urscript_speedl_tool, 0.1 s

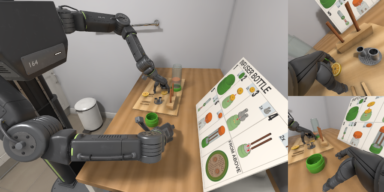R 22 435 399, -29 70 66, 92 0 40, 81, tips 13 -8 104, 20 86 105, 5 86 105, -8 34 55, -18 33 50. L 71 450 714, 0 100 0, -99 0 13, 48, tips 13 2 104, 12 -81 104, 6 -36 62, -8 -33 55, -18 -33 50. Base. Camera 471, -5 55 83, 100 8 0

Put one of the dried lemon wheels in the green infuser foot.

speedl(in_tool([0.000, 0.000, 0.000, 0.00, 0.00, 0.00]), a=5) # right
rq_move(0) # right
set_thumb([0.000, 0.000, 0.000]) # right
set_index([0.000, 0.000, 0.000]) # right
set_middle([0.000, 0.000, 0.000]) # right
set_ring([0.000, 0.000, 0.000]) # right
set_little([0.000, 0.000, 0.000]) # right
speedl(in_tool([-0.007, -0.011, -0.001, 0.00, 0.00, 0.00]), a=5) # left
rq_move(109) # left
set_thumb([0.000, -0.018, -0.021]) # left
set_index([0.010, 0.029, -0.030]) # left
set_middle([0.000, 0.000, 0.000]) # left
set_ring([0.000, 0.000, 0.000]) # left
set_little([0.000, 0.000, 0.000]) # left
set_base([0.000, 0.000, 0.00])
